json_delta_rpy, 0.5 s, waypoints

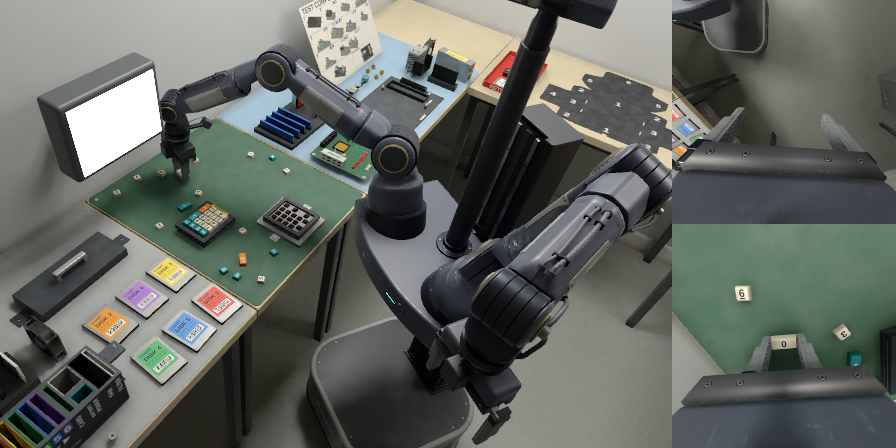R 507 -572 23, 0 -1 -100, -26 97 -1, 36. L 327 411 358, 0 0 -100, 0 100 0, 110. Base. Camera 708 623 1054, -37 -60 -71, -90 42 11

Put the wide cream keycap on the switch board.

{"right": {"position": {"x": -50.2, "y": 65.1, "z": 49.0}, "rotation": {"roll": 0.1, "pitch": 0.4, "yaw": 22.8}, "grip": 0.29}, "left": {"position": {"x": 0.0, "y": 0.1, "z": 0.0}, "rotation": {"roll": -0.1, "pitch": 0.0, "yaw": 0.0}}, "base": {"forward": -0.3, "left": 0.0, "turn_left": 0.0}}
